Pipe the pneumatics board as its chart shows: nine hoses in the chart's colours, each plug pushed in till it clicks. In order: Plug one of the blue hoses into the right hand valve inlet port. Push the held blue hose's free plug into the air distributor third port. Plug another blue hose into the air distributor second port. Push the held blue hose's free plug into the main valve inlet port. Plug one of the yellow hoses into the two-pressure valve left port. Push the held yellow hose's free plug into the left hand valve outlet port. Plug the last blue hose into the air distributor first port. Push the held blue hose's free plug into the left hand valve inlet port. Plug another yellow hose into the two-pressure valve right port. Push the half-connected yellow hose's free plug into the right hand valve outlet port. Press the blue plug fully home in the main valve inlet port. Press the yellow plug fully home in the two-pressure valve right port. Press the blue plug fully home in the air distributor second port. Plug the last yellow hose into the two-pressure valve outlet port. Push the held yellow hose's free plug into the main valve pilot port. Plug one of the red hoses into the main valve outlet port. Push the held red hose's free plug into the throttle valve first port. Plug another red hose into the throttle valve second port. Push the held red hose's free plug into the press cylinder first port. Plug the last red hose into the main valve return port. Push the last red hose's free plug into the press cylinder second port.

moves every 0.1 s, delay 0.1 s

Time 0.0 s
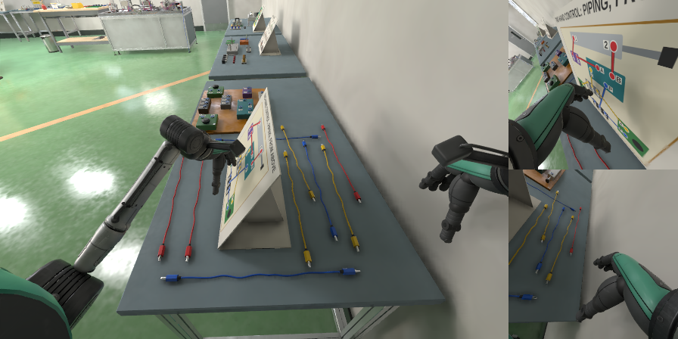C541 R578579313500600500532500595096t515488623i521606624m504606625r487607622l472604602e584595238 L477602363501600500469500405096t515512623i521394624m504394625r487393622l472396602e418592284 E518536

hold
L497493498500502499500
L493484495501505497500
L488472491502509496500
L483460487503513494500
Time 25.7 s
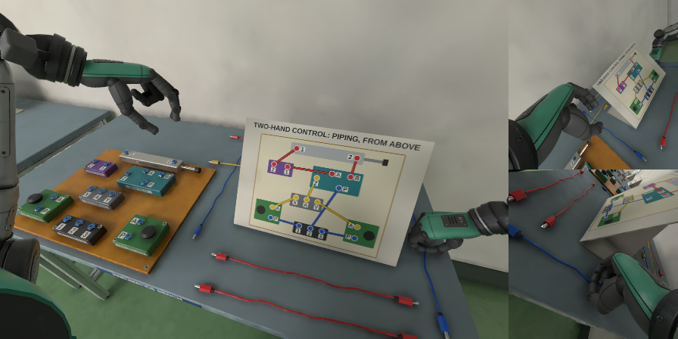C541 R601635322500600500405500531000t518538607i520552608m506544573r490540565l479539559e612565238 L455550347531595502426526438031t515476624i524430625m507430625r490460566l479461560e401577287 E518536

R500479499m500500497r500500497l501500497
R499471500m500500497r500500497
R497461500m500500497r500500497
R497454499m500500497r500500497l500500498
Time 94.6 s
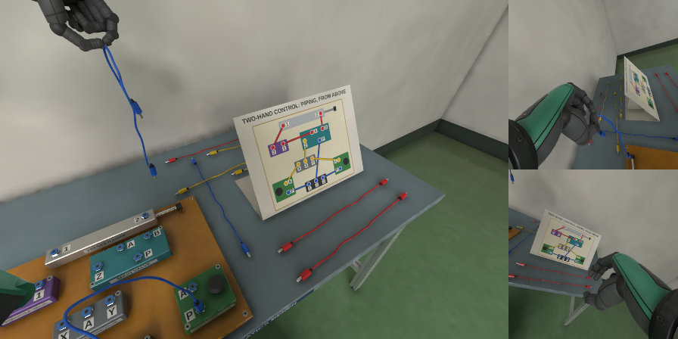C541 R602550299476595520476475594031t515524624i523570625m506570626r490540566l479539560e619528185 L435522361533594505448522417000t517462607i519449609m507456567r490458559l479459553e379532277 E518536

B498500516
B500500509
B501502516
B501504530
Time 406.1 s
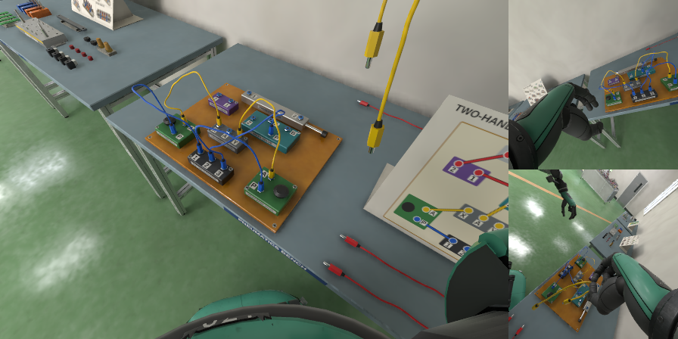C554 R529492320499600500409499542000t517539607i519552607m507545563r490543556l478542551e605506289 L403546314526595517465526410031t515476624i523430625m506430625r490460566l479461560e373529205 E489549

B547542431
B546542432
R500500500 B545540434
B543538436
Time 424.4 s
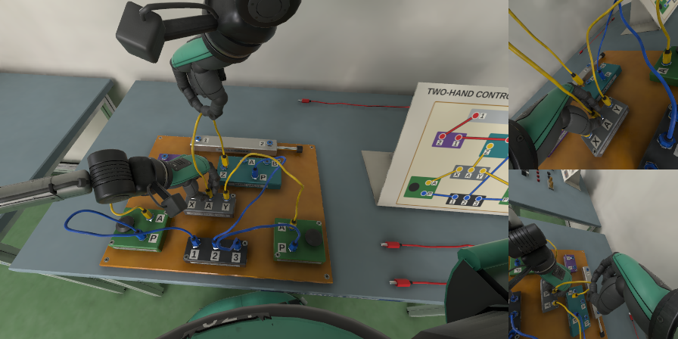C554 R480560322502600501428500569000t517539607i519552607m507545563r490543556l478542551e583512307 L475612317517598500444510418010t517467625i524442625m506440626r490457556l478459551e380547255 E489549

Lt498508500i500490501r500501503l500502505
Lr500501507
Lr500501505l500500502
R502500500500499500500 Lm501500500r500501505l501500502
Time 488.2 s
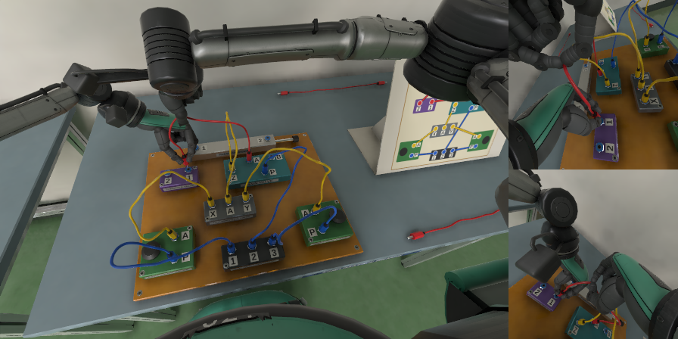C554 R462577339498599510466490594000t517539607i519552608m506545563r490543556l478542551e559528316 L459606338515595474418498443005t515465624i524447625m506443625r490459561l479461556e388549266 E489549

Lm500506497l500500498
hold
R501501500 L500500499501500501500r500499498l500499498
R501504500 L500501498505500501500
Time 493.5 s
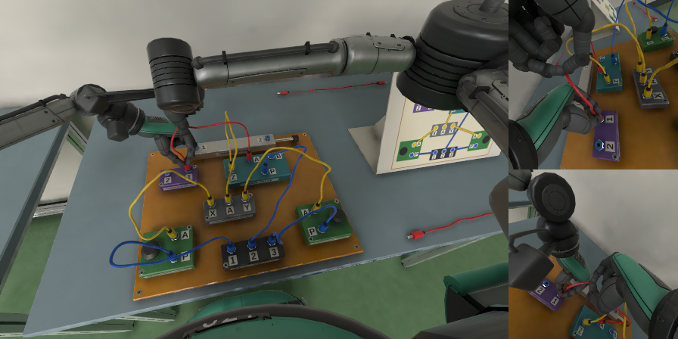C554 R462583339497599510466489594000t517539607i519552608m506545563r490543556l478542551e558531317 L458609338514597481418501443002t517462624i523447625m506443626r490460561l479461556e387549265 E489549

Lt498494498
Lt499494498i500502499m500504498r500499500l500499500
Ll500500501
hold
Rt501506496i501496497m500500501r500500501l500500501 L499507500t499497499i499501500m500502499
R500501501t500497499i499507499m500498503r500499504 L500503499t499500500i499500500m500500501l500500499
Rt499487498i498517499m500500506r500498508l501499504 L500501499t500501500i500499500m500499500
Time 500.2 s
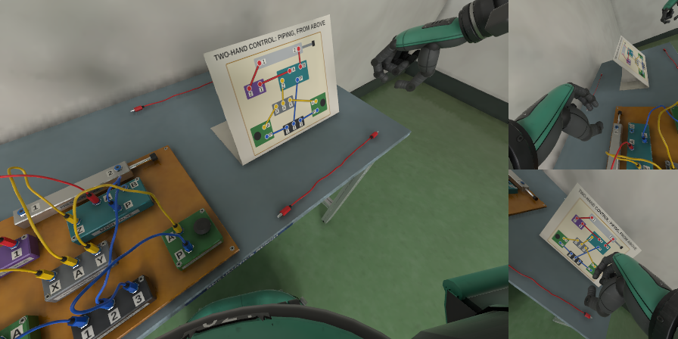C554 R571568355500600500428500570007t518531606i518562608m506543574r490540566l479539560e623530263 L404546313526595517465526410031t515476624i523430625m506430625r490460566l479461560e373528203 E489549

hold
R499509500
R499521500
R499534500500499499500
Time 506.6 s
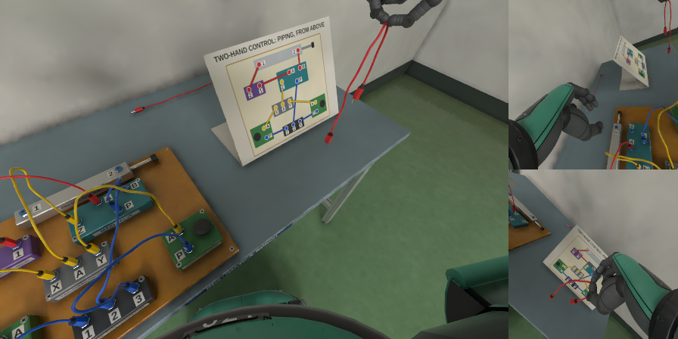C554 R551536353494600504423493563000t518539607i519552608m507545563r490543556l478542551e619527274 L403546314526595517465526410031t515476624i523430625m506430625r490460566l479461560e373528204 E489549

R464462496502498503500
R464462495502498503500
R464462495502498503500e481484522
R464462496502498504500e481481519
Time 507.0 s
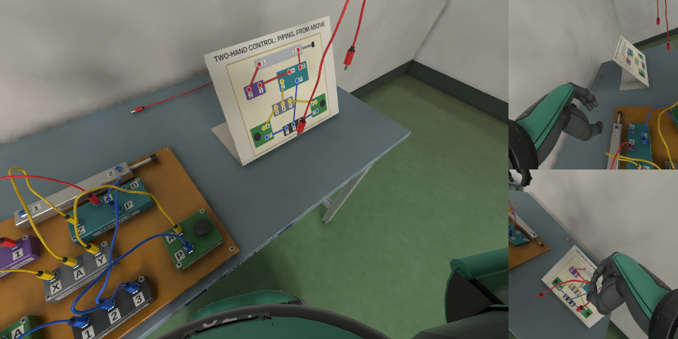C554 R535519351489599507422487561000t518539607i519552608m507545563r490543556l478542551e612522285 L403546314526595517465526410031t515476624i523430625m506430625r490460566l479461560e373528204 E489549

R464462496502498504500
R464462496502498503500
R464462495502498503500
R464464495502498503500
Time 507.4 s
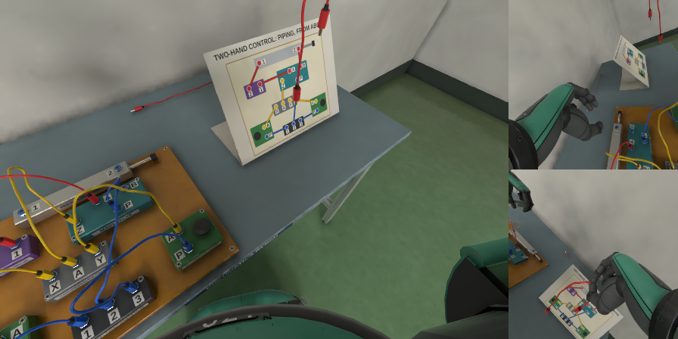C554 R519502350485598509420482558000t518539607i519552608m507545563r490543556l478542551e602513294 L404546314526595517465526410031t515476624i523430625m506430625r490460566l479461560e373528204 E489549

R460474495503498504500
R455484495503498504500e476486511
R452493495503498504500e477489510
R449498495503498504500e475492511
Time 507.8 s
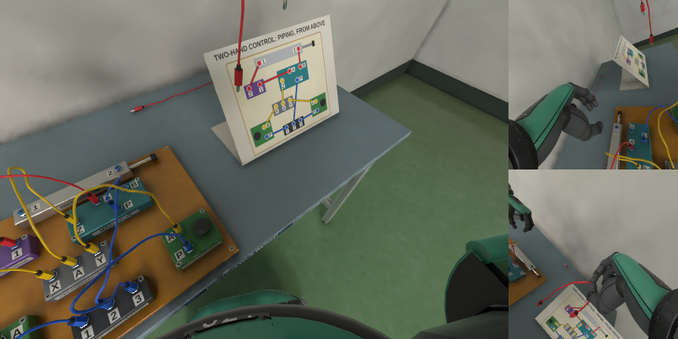C554 R500492348479597512420476555000t518539607i519552608m507545563r490543556l478542551e591505300 L404546314526595517465526410031t515476624i523430625m506430625r490460566l479461560e373528204 E489549

R448500495503498504500e475494510
R449500495503497505500
R449500494503497505500
R449500495503498504500
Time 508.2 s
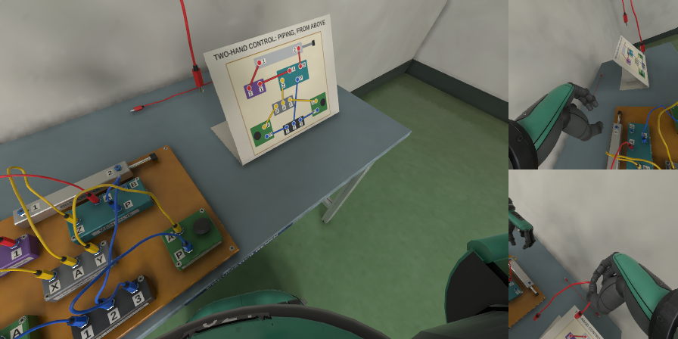C554 R477492345473595515419469550000t518539607i519552608m507545563r490543556l478542551e579502305 L404546313526595517465526410031t515476624i523430625m506430625r490460566l479461560e373528204 E489549

R449500495503498504500
R451500495503498505500e470494504
R460500496503498504500e477494501
R472499497503499503500e482497501
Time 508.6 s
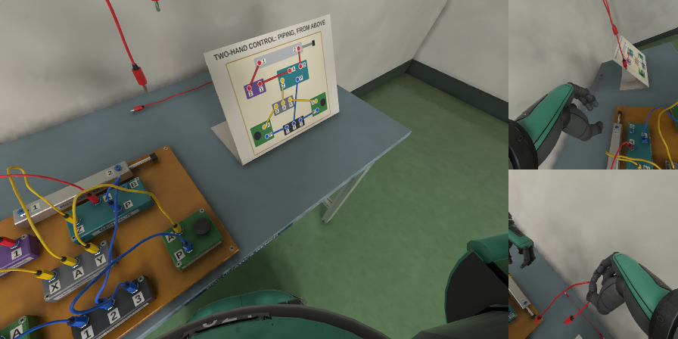C554 R455492343467593518419463546000t518539607i519552608m507545563r490543556l478542551e565499308 L404546313526595517465526410031t515476624i523430625m506430625r490460566l479461560e373528204 E489549

R486499498
hold
hold
hold
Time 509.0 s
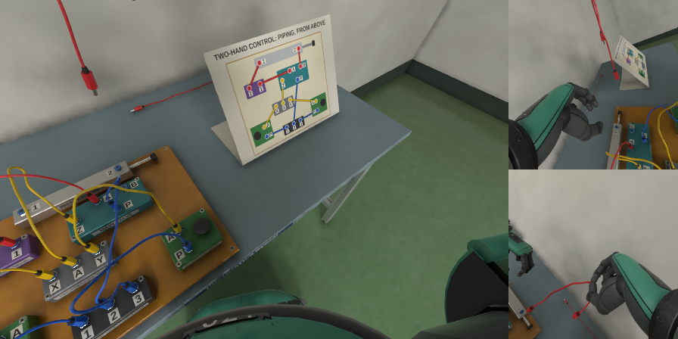C554 R449492343465592520420460545000t518539607i519552608m507545563r490543556l478542551e559498308 L404546313526595517465526410031t515476624i523430625m506430625r490460566l479461560e373528204 E489549

hold
hold
hold
hold
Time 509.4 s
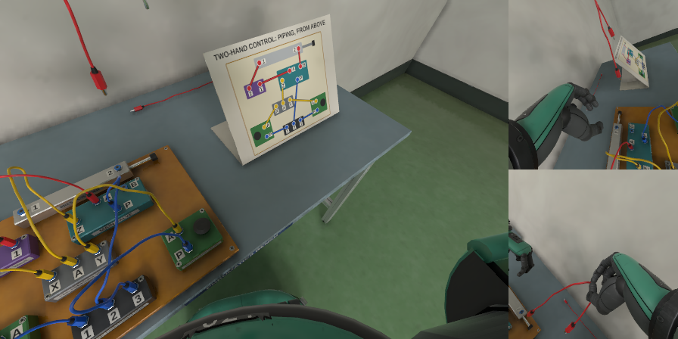C554 R449492343465592520420460545000t518539607i519552608m507545563r490543556l478542551e559498309 L404546313526595517465526410031t515476624i523430625m506430625r490460566l479461560e373528204 E489549

hold
hold
hold
hold
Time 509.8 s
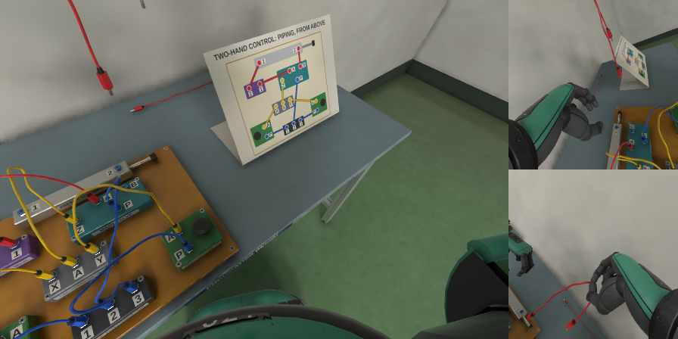C554 R449492343465592520420460545000t518539607i519552608m507545563r490543556l478542551e559498308 L404546313526595517465526410031t515476624i523430625m506430625r490460566l479461560e373528204 E489549

hold
hold
hold
hold
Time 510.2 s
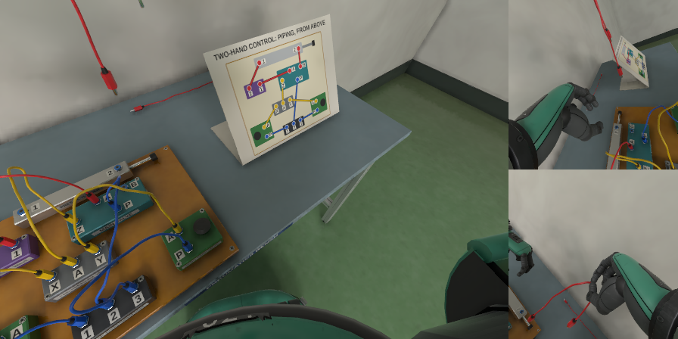C554 R449492343465592520420460545000t518539607i519552608m507545563r490543556l478542551e559498309 L404546313526595517465526410031t515476624i523430625m506430625r490460566l479461560e373528204 E489549

hold
hold
hold
hold
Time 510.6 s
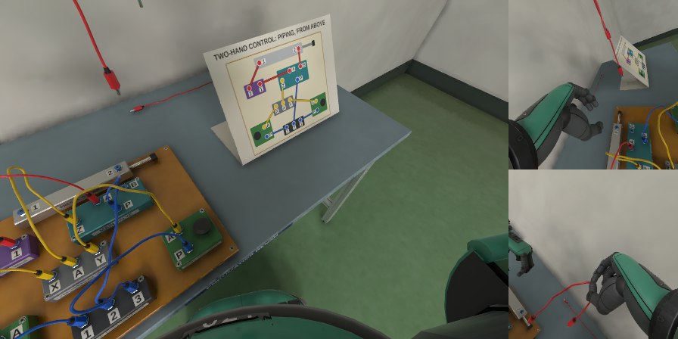C554 R449492343465592520420460545000t518539607i519552608m507545563r490543556l478542551e559498309 L404546313526595517465526410031t515476624i523430625m506430625r490460566l479461560e373528204 E489549

hold
hold
hold
hold
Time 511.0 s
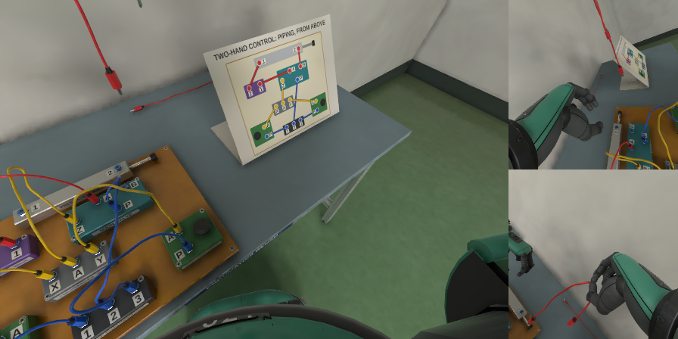C554 R449492343465592520420460545000t518539607i519552608m507545563r490543556l478542551e559498309 L404546313526595517465526410031t515476624i523430625m506430625r490460566l479461560e373528204 E489549

hold
hold
hold
B500503504
B499510515
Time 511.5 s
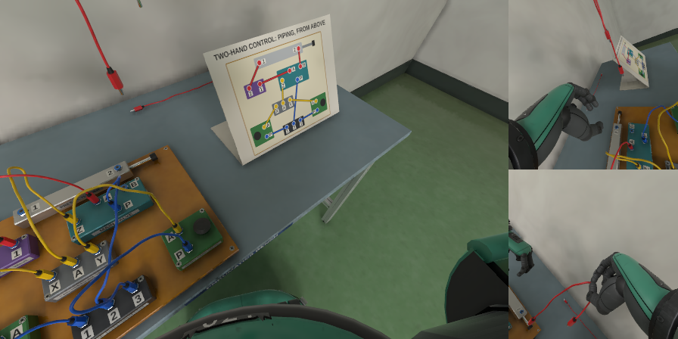C554 R449492343465592520420460545000t518539607i519552608m507545563r490543556l478542551e559498309 L404546313526595517465526410031t515476624i523430625m506430625r490460566l479461560e373528204 E489549

B498520529
R494500497 B497530542
B495537553
B494543561
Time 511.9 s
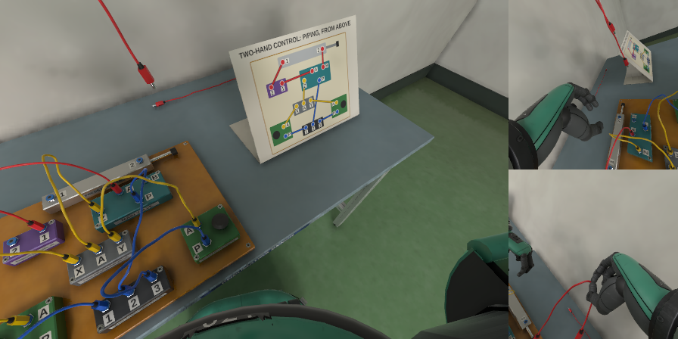C554 R450492343465591519420460545000t518539607i519552608m507545563r490543556l478542551e558499308 L403545313525595517464525410031t515476624i523430625m506430625r490460566l479461560e372528203 E489549

B494546565
B494546566
B494544564
B494541559
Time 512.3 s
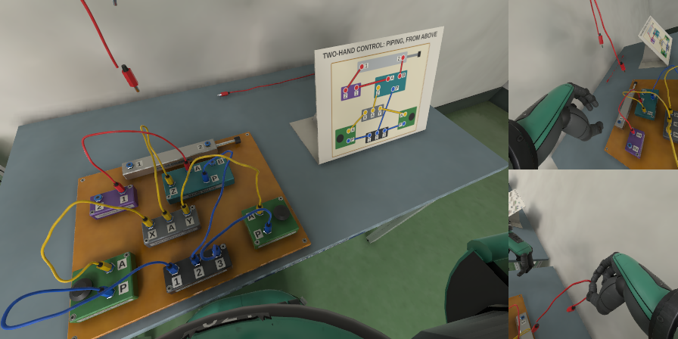C554 R449492343465592519420460545000t518539607i519552608m507545563r490543556l478542551e560498308 L404546313526595517465526410031t515476624i523430625m506430625r490460566l479461560e374528203 E489549

B495535550
B497526537
B499516523
B500507510
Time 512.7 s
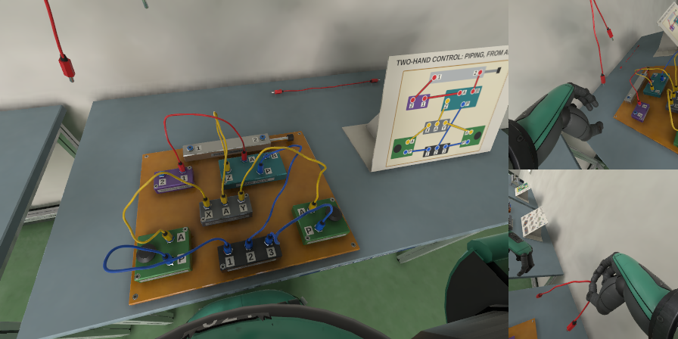C554 R449492343466592520420460545000t518539607i519552608m507545563r490543556l478542551e561498309 L404546314527595517465526410031t515476624i523430625m506430625r490460566l479461560e375528204 E489549

hold
hold
hold
hold
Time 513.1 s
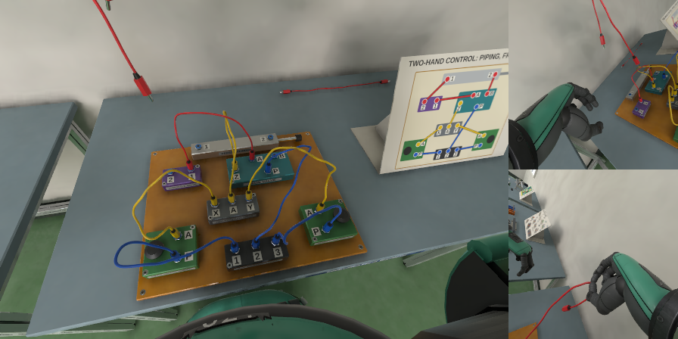C554 R450492343465592520420460545000t518539607i519552608m507545563r490543556l478542551e559498308 L403545313526595517465526410031t515476624i523430625m506430625r490460566l479461560e373528203 E489549

hold
hold
hold
hold
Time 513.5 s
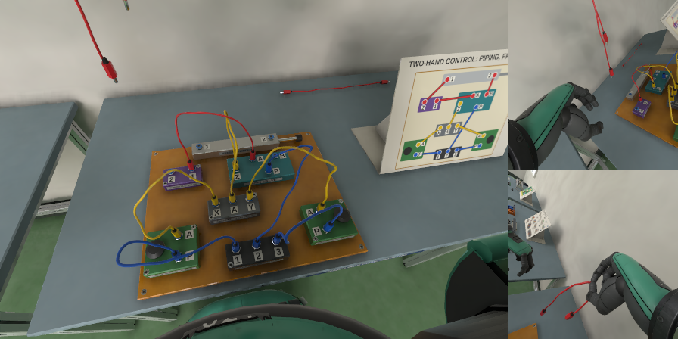C554 R449492343465592520420460545000t518539607i519552608m507545563r490543556l478542551e560499309 L404546313526595517465526410031t515476624i523430625m506430625r490460566l479461560e374528204 E489549

hold
hold
hold
hold
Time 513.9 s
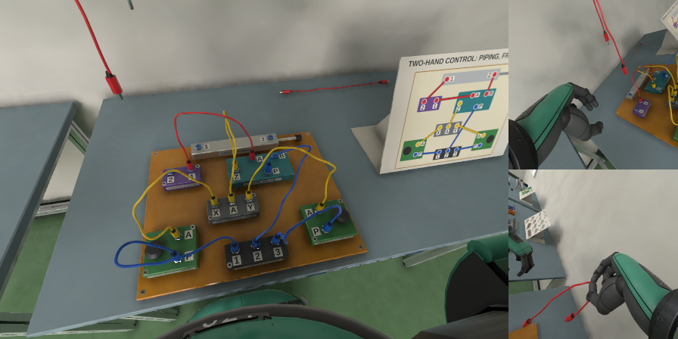C554 R449492343465592520420460545000t518539607i519552608m507545563r490543556l478542551e559499309 L404546313526595517465526410031t515476624i523430625m506430625r490460566l479461560e373528204 E489549

hold
hold
hold
hold
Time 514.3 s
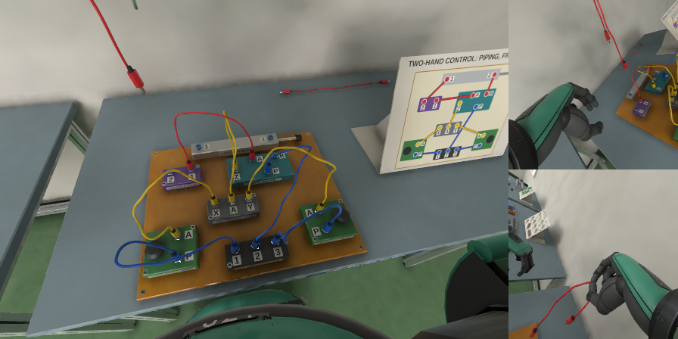C554 R450492343465592520420460545000t518539607i519552608m507545563r490543556l478542551e559499308 L404546313526595517465526410031t515476624i523430625m506430625r490460566l479461560e373528204 E489549

hold
hold
R500506500 L507506507498502500500
R500514500 L514514515496505500500
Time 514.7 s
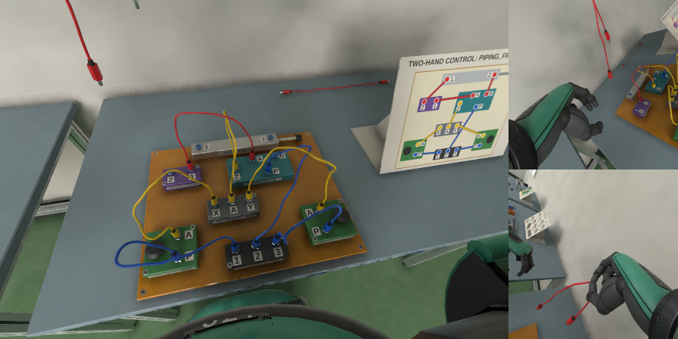C554 R449492343465592520420460545000t518539607i519552608m507545563r490543556l478542551e560499309 L404546313526595517465526410031t515476624i523430625m506430625r490460566l479461560e373528204 E489549

R500525501 L522523524494508500500
R499534500500500499500 L527529531492510500500
R499539500 L530531534492511500500
R498539500e509514504 L531531533492512500500
